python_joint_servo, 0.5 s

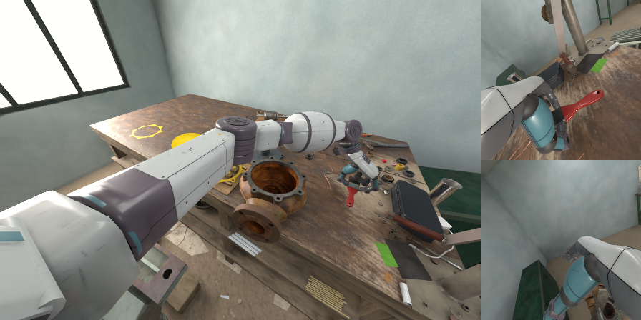R joints 20 124 22 121 -120 93 -10, 671 -525 540, 81 -26 -52, -30 -95 0, 119, tips 21 -14 152, 30 130 154, 6 130 155. L joints 109 12 -90 54 115 -63 -60, 865 -109 57, 0 1 -100, 5 100 1, 20, tips 24 -30 133, 25 -85 135, 9 -55 79. Torso joints 425. Base. Head 32 38. Camera 214 46 570, 67 42 -61, 53 -85 0
right.servo_j([0.348, 2.169, 0.384, 2.108, -2.091, 1.619, -0.177])
right.gripper.move(0.119)
right.move_thumb(0.021, -0.014, 0.152)
right.move_index(0.030, 0.130, 0.154)
right.move_middle(0.006, 0.130, 0.155)
left.servo_j([1.910, 0.201, -1.563, 0.935, 2.008, -1.094, -1.049])
left.gripper.move(0.020)
left.move_thumb(0.024, -0.030, 0.133)
left.move_index(0.025, -0.085, 0.135)
left.move_middle(0.009, -0.055, 0.079)
torso.move(0.425)
base.move(0.000, 0.000, 0.000)
head.move(0.564, 0.661)

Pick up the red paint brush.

right.servo_j([0.348, 2.170, 0.385, 2.109, -2.090, 1.620, -0.176])
left.servo_j([2.045, 0.258, -1.547, 1.038, 2.051, -1.174, -0.946])
left.gripper.move(0.004)
left.move_thumb(0.025, -0.034, 0.132)
left.move_index(0.026, -0.080, 0.133)
